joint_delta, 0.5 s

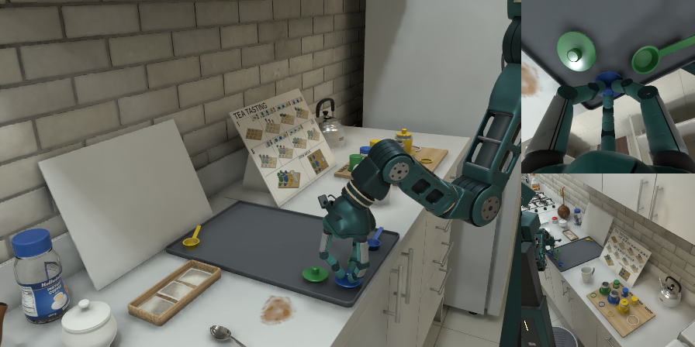R joints -9 18 109 -19 -92 -156, 511 29 34, 0 0 -100, -92 38 0, 11, tips 0 -14 152, 13 7 152, -11 7 153. Torso joints 722. Base. Camera 899 746 539, -27 -90 -34, -95 30 -5

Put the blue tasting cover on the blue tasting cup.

R556512646487351451489t500508496i490493494m511493494 B500500500
